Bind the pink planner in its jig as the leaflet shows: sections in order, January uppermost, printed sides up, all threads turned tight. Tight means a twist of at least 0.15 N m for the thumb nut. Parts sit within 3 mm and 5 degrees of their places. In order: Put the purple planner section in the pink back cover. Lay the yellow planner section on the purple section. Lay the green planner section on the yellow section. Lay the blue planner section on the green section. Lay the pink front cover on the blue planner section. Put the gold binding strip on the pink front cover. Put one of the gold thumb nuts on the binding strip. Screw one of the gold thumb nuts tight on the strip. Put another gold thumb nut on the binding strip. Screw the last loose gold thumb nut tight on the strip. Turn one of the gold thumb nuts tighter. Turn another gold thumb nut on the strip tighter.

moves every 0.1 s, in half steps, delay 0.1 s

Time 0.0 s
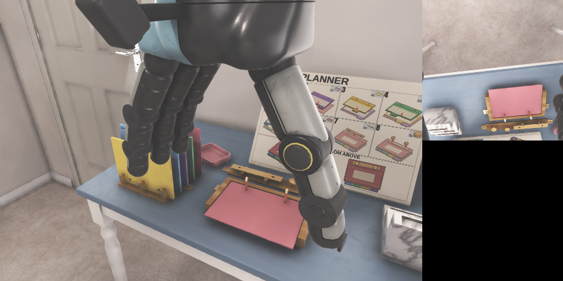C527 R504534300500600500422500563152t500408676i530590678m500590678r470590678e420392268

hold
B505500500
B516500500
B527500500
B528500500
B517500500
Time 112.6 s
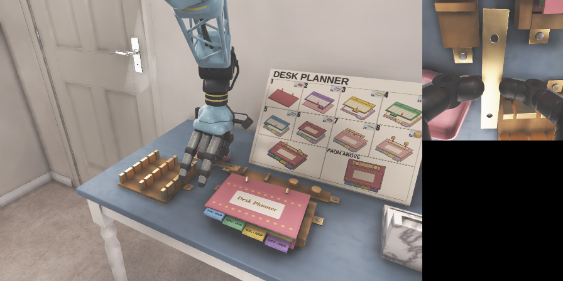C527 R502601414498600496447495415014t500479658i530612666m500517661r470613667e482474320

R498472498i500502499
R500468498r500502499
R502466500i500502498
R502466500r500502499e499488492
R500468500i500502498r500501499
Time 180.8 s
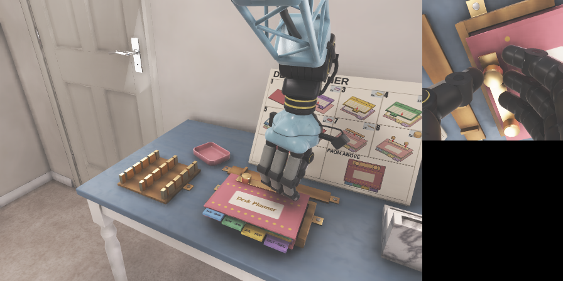C527 R543590375500600500425500433021t500478676i530519678m500522679r470519678e487474286

R500502500500542500500t500507497i500497499m500493498r500497499
R498502502500566500500t500511496i500495498m500491497r500495498e488454532
R498502502500584500500t500512496m500490497e478424565
R500500500500594500500i500496499r500496499e475426569
R500500500500596500500t500511496m500489497
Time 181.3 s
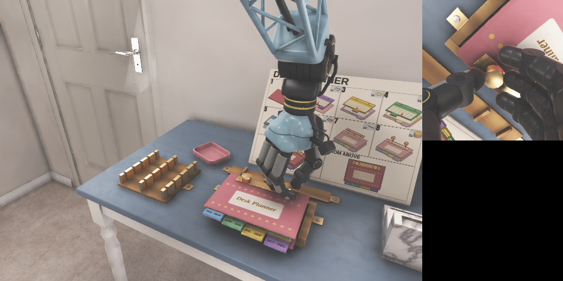C527 R543591375500600500402500479019t500480675i530514676m500522679r470515676e484466293

R498502500500594502500t500510497i500499500r500499500
R498502500500594502500t500508497m500490497
R498502502500594500500t500507498i500501501r500501501
R500502500500594500500t500505498i500502501m500491498r500502501
R500502500500594500500m500492498e489484528
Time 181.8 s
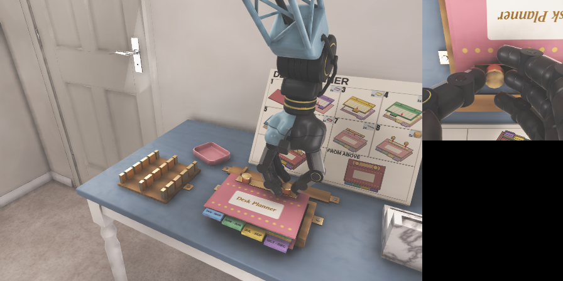C527 R543590374500600500419500559019t500480675i530513676m500523679r470514676e480456303

R500504500500596500500t500504499r500502501
R498504500500596500500t500503499i500502500
R498502500500598502500
R500502500500598502500r500501500
R500504500500598502500m500491497
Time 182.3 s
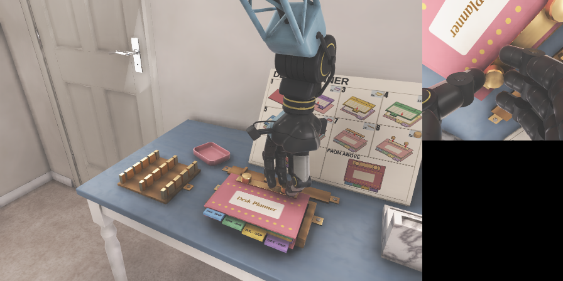C527 R543590375500600500493500600020t500480675i530516677m500523679r470516677e477451311

R500504500498598500500t500505498e485488536
R498502500498600500500i500499500m500490497
R498502498500602500500t500507498r500499499
R498504498500602500500t500508498i500498500m500489497r500498499
R498504500500602502500
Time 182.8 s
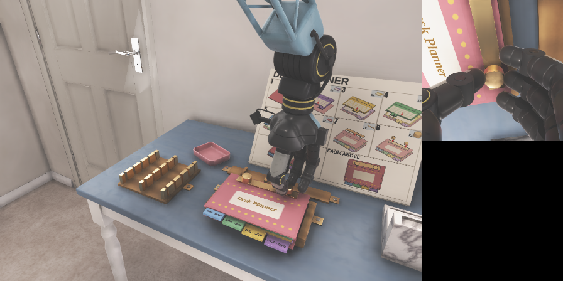C527 R543590375500600500573500568020t500480675i530515677m500523679r470516677e472447321

R500504500500602502500t500507498m500489497
R500504500500604500500t500505498m500490497
R498504500498604500500t500504498i500501500m500491497r500501500
R498504500498602502500t500504499
R498504500500602502500t500503499m500492498e483502538
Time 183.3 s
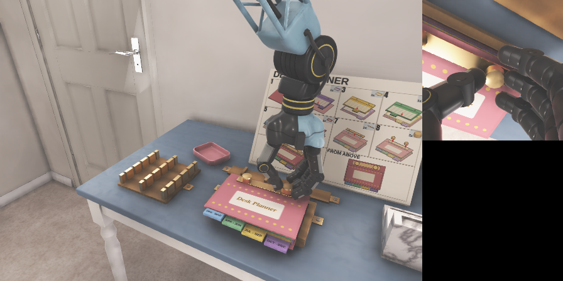C527 R543590375500600500598500482020t500480675i530514677m500523679r470515676e467445332

R498504500500602500500t500504499m500489497
R498504500500602500500t500505498
R498504502498602502500t500506498i500499500r500499500
R496504499500604502500m500489497
R496504501500604500500
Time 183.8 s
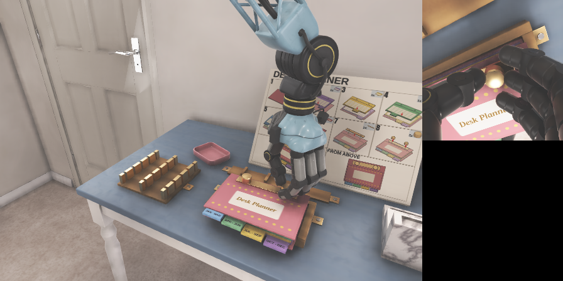C527 R543590375500600500546500411020t500480675i530515677m500523679r470515676e462446342

R496504501500602500500e481510539
R498504502498602502500
R496504501500602502500t500505499i500501500m500490498
R496506501500602502500
R496506501500600502500
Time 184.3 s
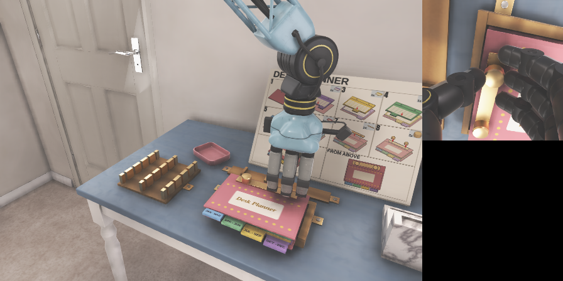C527 R544590375500600500457501410020t500480675i530514677m500523679r470515676e456448353

R498506502498584502500t500504498m500491497r500501500
R498504502498546500500t500504499i500501500m500492497r500502501
R496504501500514500500t500503499
Rt500504499m500490497
hold
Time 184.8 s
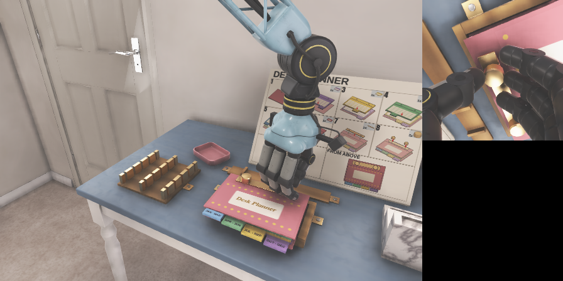C527 R544590375500600500420501440020t500479676i530516677m500522679r470516677e453451359

Rt500503499m500494498
Rt500501500m500499500
R498506502500496502500t500499500m500501500
R498506502500492502500i500501500m500501500r500501500
R498504502500482502500t500499500i500502500m500501500r500502500
R498502500500460500500t500499500m500501500
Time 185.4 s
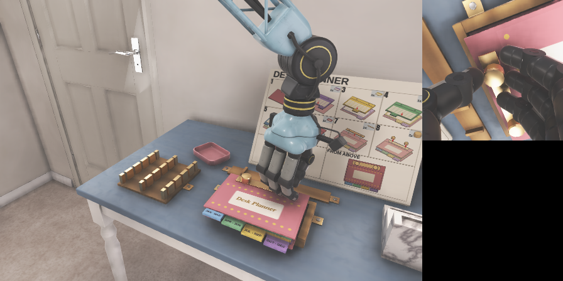C527 R544591375500600500422500437023t500478676i530516677m500524679r470517677e453451359

R498500500500436500500t500496500i500505500m500504500r500505500
R498500500500414500500t500491499i500510500m500507499r500509500e521484463
R498500502500400500500t500489499i500511501r500510500
R500498500500396500500t500493500m500503499r500508501
R500498500500396500500t500497500
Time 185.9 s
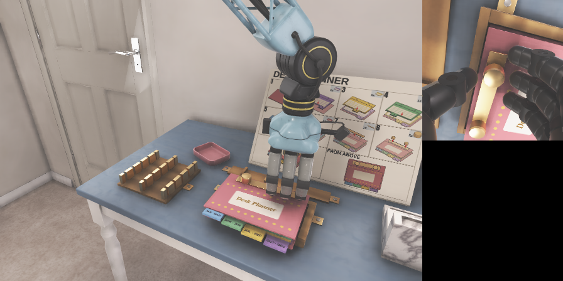C527 R543591375500600499479499402038t500469675i530526677m500530678r470526677e457448352

R500498500502398500500m500499500
R498500500502398500500i500501500r500501500
R498500498502396500500
R498500500500396500500i500501500
R500498498500396500500
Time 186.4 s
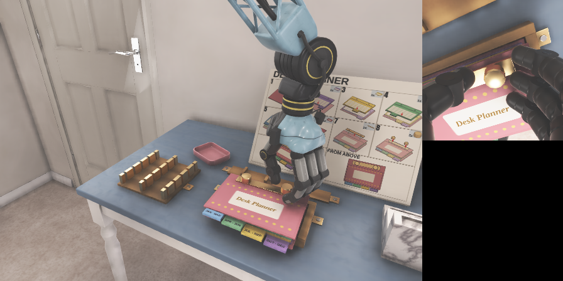C527 R543591375500600500558500419039t500468676i530529678m500530678r470529678e462446342

R500498500500398500500e523498451
R500498498502398500500
R500500498502398500500
R500500498500396500500
R498500500500396500500
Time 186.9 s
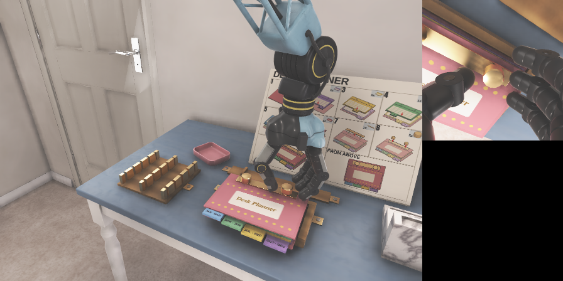C527 R543591375500600500600500507039t500468676i530529678m500530678r470529678e468446331

R500500498500398500500
R500500498500398500500
R500500498500396500500
R500500498500396500500
R500500498500398500500e523518453
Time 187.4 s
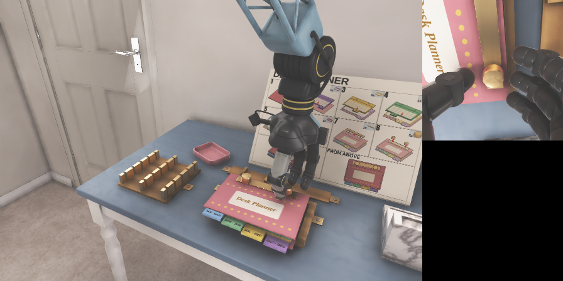C527 R543591375500600500554500584039t500468676i530529678m500530678r470529678e472447321

R502500500500400500500
R502500500500402500500
R502500500500402500500
R500500500500402500500
R500500500500404500500
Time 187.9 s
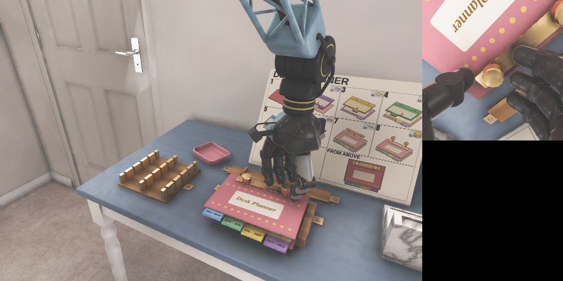C527 R543591375500600500467501595039t500468676i530529678m500530678r470529678e477452310

R500500500500404500500
R500500500500404500500e517526464
R502500500500406500500
R502500500500406500500
R500500502500406500500
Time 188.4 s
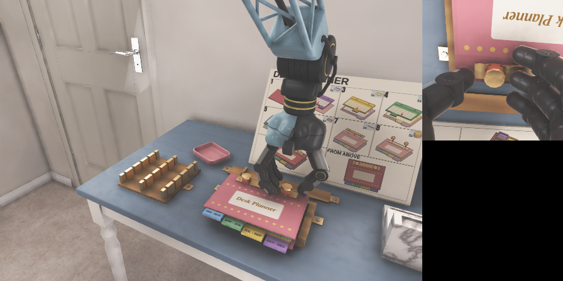C527 R543591375500600500407500537039t500468676i530530678m500530678r470529678e481457302

R500500500500408500500
R500500500500410500500e511526472
R500500502500410500500
R500500500500412500500e515542460
R498500500500442500500
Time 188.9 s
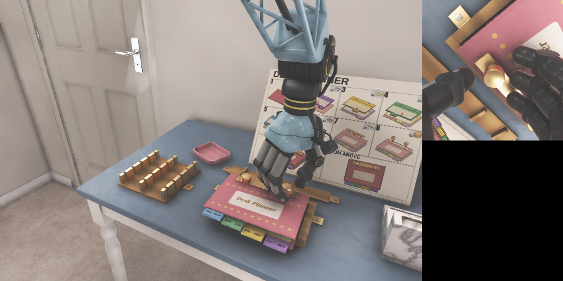C527 R543591375500600500406500465039t500468676i530530678m500530678r470529678e484464295

R500502498500476500500e506522479
hold
hold
R500498500t500501500i500499500m500499500r500499500
R498498500500502500500t500504500i500496500m500495500r500495500
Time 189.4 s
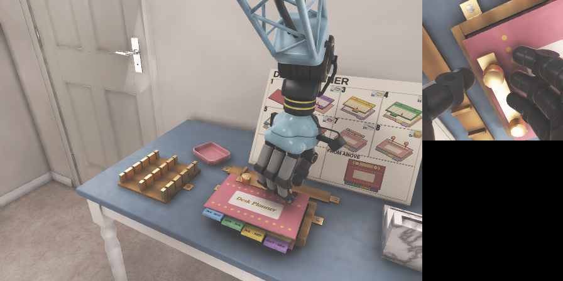C527 R543591375500600499419499441039t500468676i530530678m500530678r470529678e485469291

Rt500508500i500492500m500492500r500492500
R500500500500502500500t500511500i500489500m500489500r500490500
R500500500500504500500t500510500i500495500m500495500r500495500
R500500500500508500500t500504500i500495500m500495500r500495500
R500498500502522500500t500499500i500501500m500498499r500499500
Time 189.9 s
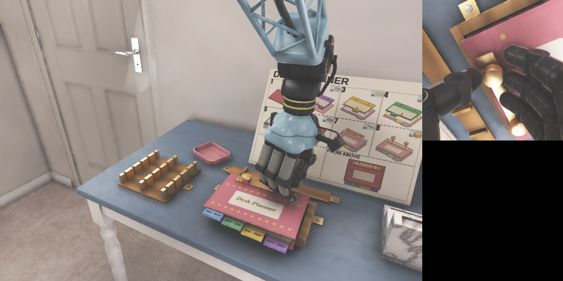C527 R543591375500600499418499443022t500477676i530520678m500522679r470520678e485468291

R500500502500540500500t500508497i500496499m500493498r500496499
R500500502500564500500t500517493i500492497m500489496r500492497e488464534
R499500504500582500500t500520491i500490496m500487495r500490496
R500500502500590500500t500517493i500493497r500493497
R500502502500594500500t500514495i500496499m500485495r500496499
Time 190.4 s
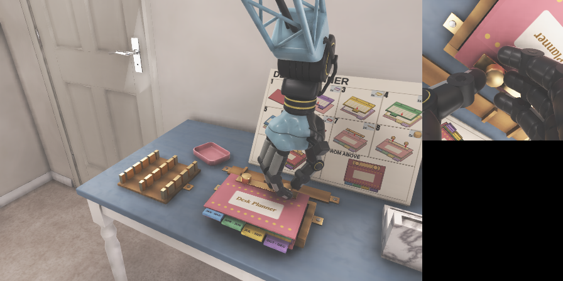C527 R544591375500600500400500491018t500481674i530512675m500523678r470511675e483462296

R498500502500596500500t500512496r500499500
R497500504500596500500t500510497i500500501
R497502504500594500500r500501501
R497502504500594500500t500509497i500501501m500486496e489482528
R497502504500594502500t500508497i500501501m500488497r500502501
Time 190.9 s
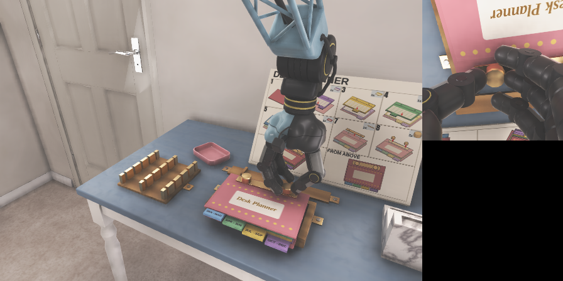C527 R544591375500600500427500568019t500481675i530511675m500523678r470510675e480456304

R497502504500594502500t500507498i500502501m500489498r500502501
R499502504500596500500t500505498i500502501m500490497r500503501
R497502504500598500500t500504499i500503501m500490497
R499502504500598500500t500504499m500492498r500502501
R500504502500598500500m500491498r500502501
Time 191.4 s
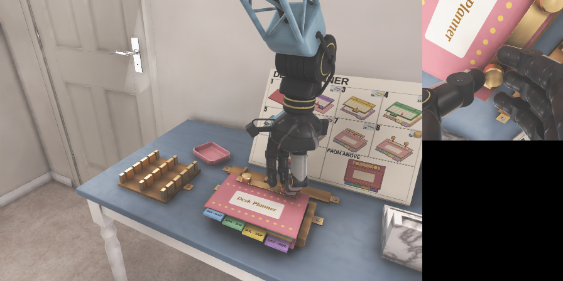C527 R543590375500600500504500600019t500479675i530513677m500522679r470513676e476451313

R498504502500600500500m500491497e484488534
R498504502500600500500i500501500m500492497
R498504502500602500500t500504498
R498504502500602500500t500504499m500493498r500501500
R498504502500604500500m500492498
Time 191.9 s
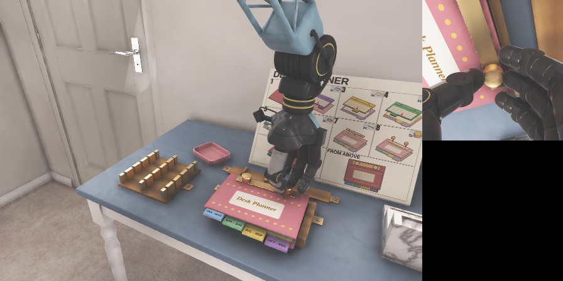C527 R543590375500600500581500559019t500479675i530515677m500522679r470514677e472447322

R498504502500604500500t500506498m500491497r500500499
R498504502500602500500i500499500
R498504502500602502500r500499500e483498538
R498504502500602502500t500507498m500489497r500499500
R498504502500604500500i500499500
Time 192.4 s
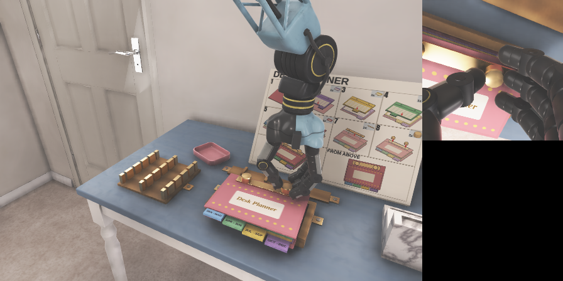C527 R543590375500600500596500471019t500480675i530514677m500522679r470514677e467445333

R498504502498604500500r500499500
R498504502500602500500t500506498m500490497
R498504502500602502500t500504499m500490497
R498504502500602502500t500503499i500501500r500501500e481508537
R498504502498604502500t500502499m500491497
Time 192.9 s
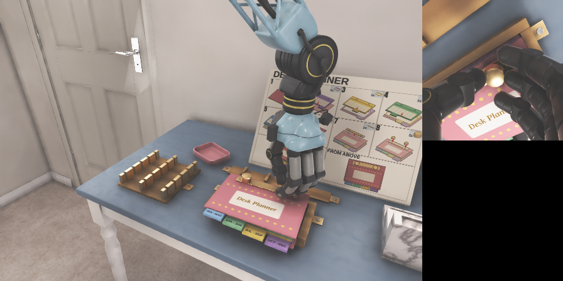C527 R543590376500600500534500406019t500480675i530514677m500523679r470513677e461446344

R498504502500604500500i500502500
R498504502500602500500
R498504502500602500500t500504499i500501500m500489497
R498504502500602502500t500505499i500499500m500488497r500499500
R498504502500600502500t500507498i500498500m500488496r500498500
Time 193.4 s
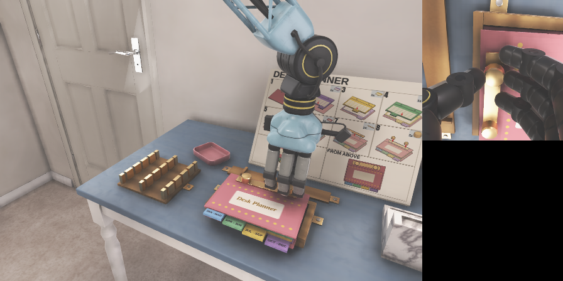C527 R544590375500600500454500411020t500480675i530515677m500523679r470514677e456448354

R498504502500588502500
R498506502498552500500m500490497r500499500
Rt500505499
Rt500504499i500501500m500491497r500501500
Rt500503499r500502500
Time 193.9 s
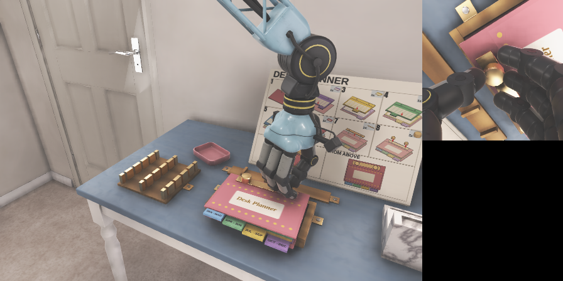C527 R544590375501600500412500453019t500480675i530513677m500522679r470513677e452451361

Rt500502499m500494498r500501500
Rt500501500i500499500m500499500r500499500
R498504502500496502500t500499500i500499500m500501500r500499500
R498504502500494502500i500501500r500501500
R498504502500484500500t500499500m500501500
R498502500500462500500t500499500i500502500r500502500e512490478
R498500500500438500500t500496500i500504500m500503500r500504500
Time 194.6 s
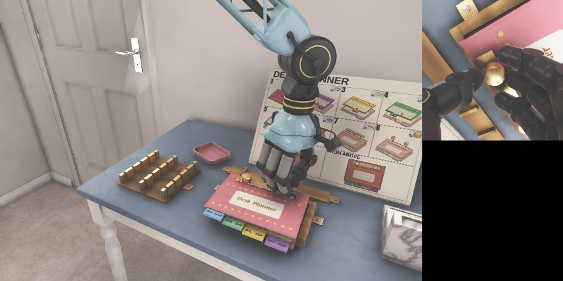C527 R544591376500600500414500448023t500478676i530514677m500524679r470514677e452452361

R500500500502416500500t500492500i500510501m500506500r500511501
R498500502502402500500t500489500i500513501m500507499r500513501
R498498500500398500500t500493500i500511501m500505499r500511501
R500498500500398500500m500501499
R500500500500398500500r500503500
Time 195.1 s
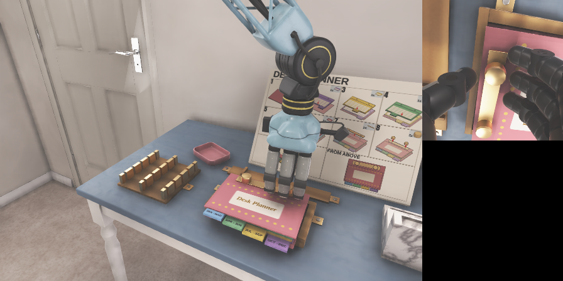C527 R543591376500600500471500404038t500469676i530526678m500530678r470526678e457448352

R498500500500398500500
R498500500500398500500i500501500r500501500
R498498500502398500500
R500500498502398500500
R500498498500396500500
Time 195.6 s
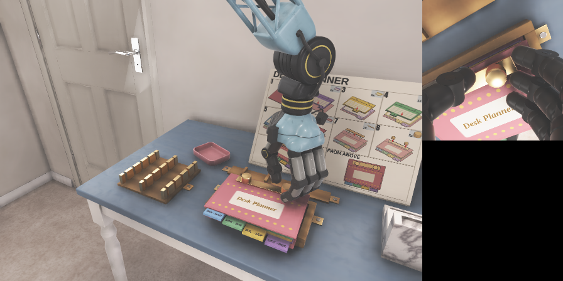C527 R543591376500600500559500419039t500468676i530529678m500530678r470529678e462446342

R498500500500394500500e525500452
R498498500500394500500
R501500496500396500500
R500500498502398500500
R500500498500398500500
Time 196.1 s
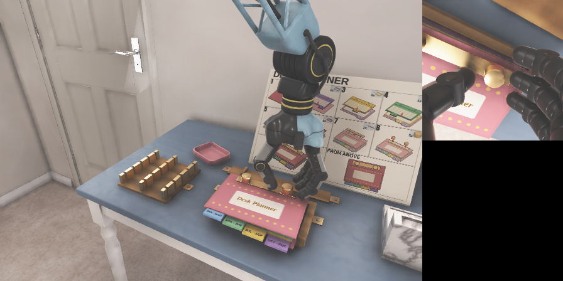C527 R543591375500600499600500500039t500468676i530530678m500530678r470529678e468446331

R501498496500398500500
R500500500500398500500
R500500500500398502500e523516453
R500500498500400502500
R502500498500400500500
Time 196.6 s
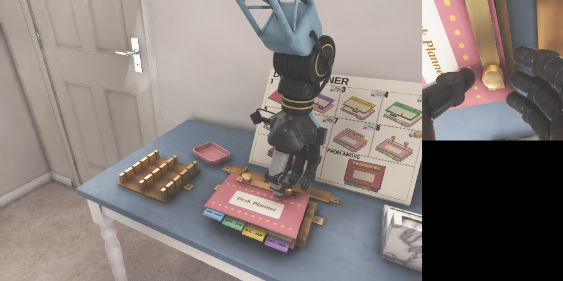C527 R543591375500600500561500579039t500468676i530530678m500530678r470529678e473448320

R502500500500402500500
R502500500500402500500
R502500498500402500500
R500500500502402500500e518522458
R500500500502404500500
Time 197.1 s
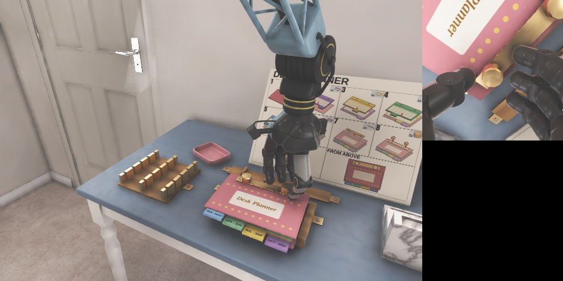C527 R543591375500600499477501597039t500468676i530530678m500530678r470529678e477452311

R502500498500406500500
R502500502500406500500
R500500502500406500500e514524468
R500500500500406500500
R500500500500408498500
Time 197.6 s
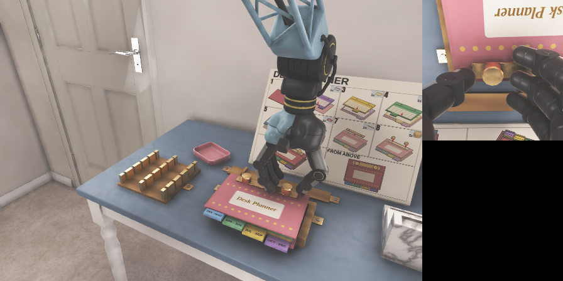C527 R543591375500600500411500546039t500468676i530530678m500530678r470529678e481458302

R500500502500408498500
R500500502500408500500e511528472
R500500500500410500500e519550451
R500500500500410500500e527580432
R500500500500430500500e521578439
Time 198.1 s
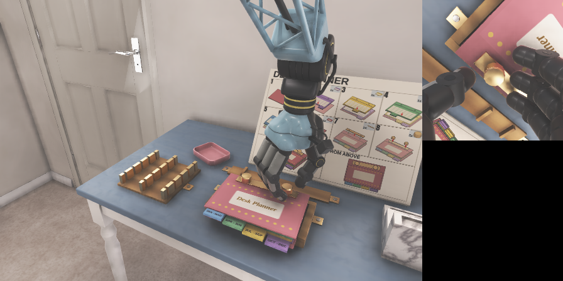C527 R544591376500600499406500466039t500468676i530530678m500530678r470529678e484466294

R502502500500464500500
hold
hold
hold
R498500498t500503500i500497500m500497500r500497500
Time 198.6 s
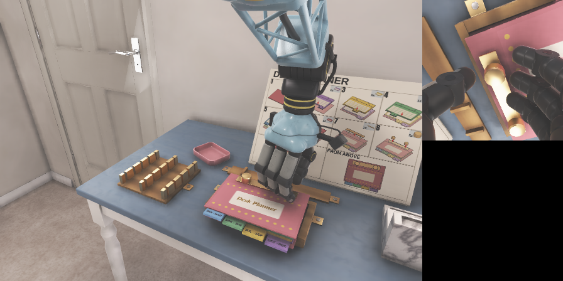C527 R543591376500600500422500437039t500468676i530530678m500530678r470529678e487476287

R496500497t500507500i500493500m500493500r500494500
R496500497500502500500t500510500i500490500m500490500r500491500
Rt500501500i500499500m500499500r500501500
R500500500500504500500t500507498i500497499m500497499r500497499
R500500500500508500500t500516495i500492498m500492498r500492498
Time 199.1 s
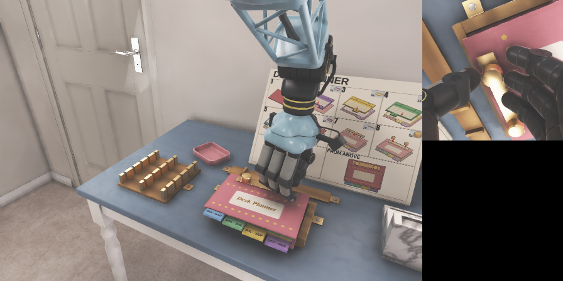C527 R543591375500600500421500438024t500475676i530522678m500523678r470523678e487475286

R500500500500522500500t500525490i500486496m500486496r500485496
R498500500500540500500t500523490i500487496m500487496
R496500501500568500500t500521491i500491497m500484495r500491497e488452534
R496504501500592502500t500516493i500496499r500496499e475420569
R494506501500602502500t500511497i500500501m500485496r500500501e465408591
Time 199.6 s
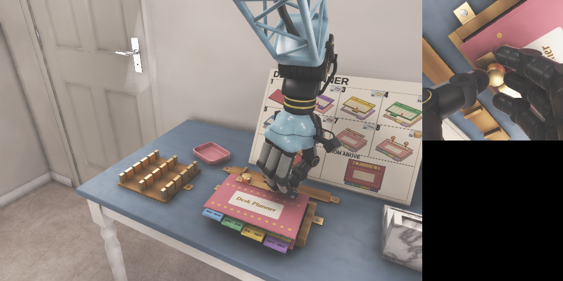C527 R544591375500600500407500463015t500484673i530510674m500523678r470510674e486471289

R494506501500602500500t500506498i500503502m500487496r500503502e463422591
R494504501500600500500t500503500i500505502m500489497r500505502
R496506501500598502500t500500501i500506502m500491498r500506502
R496506501502598502500t500497501i500507502m500494498r500506502
R496508501500600502500t500498501
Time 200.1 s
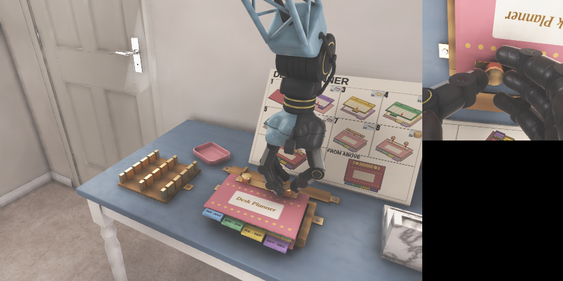C527 R543590375501600500409501542015t500483674i530512675m500522678r470512675e479454307

R495508503500600502500r500503501
R498508502500602500500m500496499
R496508501500602500500
R496508501500602502500t500501500
R496508501502602502500m500497499
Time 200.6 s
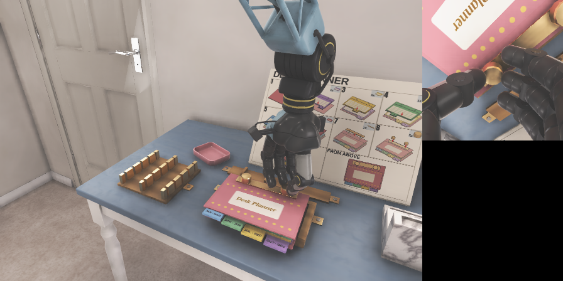C527 R543590375501600500475500597016t500480674i530517677m500520677r470517677e474449317

R496508501502602500500
R495508503500604500500
R495508503500606502500
R495508503500608502500
R495508503500608500500
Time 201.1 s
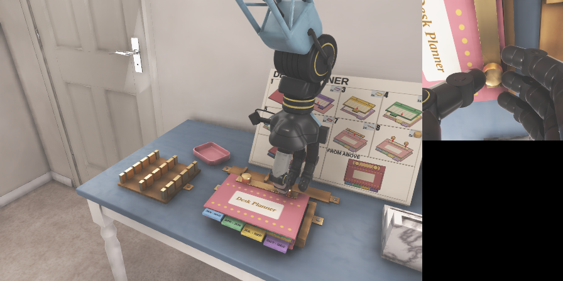C527 R543590375500600500568500573017t500480674i530518677m500520677r470518677e469446327

R497508504500606500500
R497506504500606500500
R498506500500606502500
R498506502500608502500
R498506502500608500500
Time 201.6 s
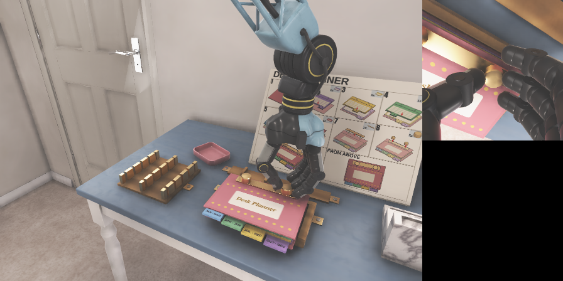C527 R543590375500600500599500488018t500480675i530518677m500521677r470518677e463445339

R496506501498606500500
R496506501500606502500
R496508501500606502500e483512538
R496506499500604502500t500501500
R496506501500602500500
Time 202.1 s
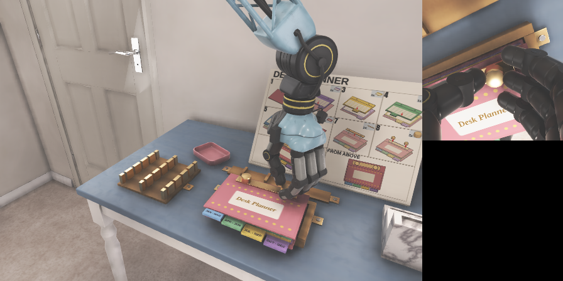C527 R543590375500600500548500412019t500480675i530518677m500522677r470518677e458447350

R496508501500602500500
R498506502500602502500
R497506504500602502500
R497506504500602502500
R498506502498600500500
